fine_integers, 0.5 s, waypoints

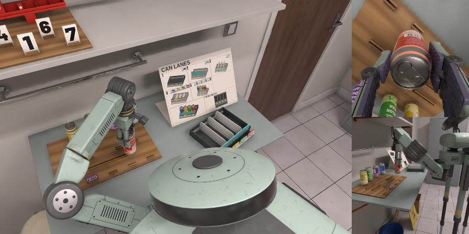R 572 -87 170, 0 0 -100, -43 90 0, 50. Base. Camera 20 252 948, 47 -51 -72, -71 -71 4
57240,-8730,16993,-6917,30603,-27,4970,0,0,0

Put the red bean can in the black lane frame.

51297,-21965,17655,-15497,27342,-50,4200,-5,-4,0
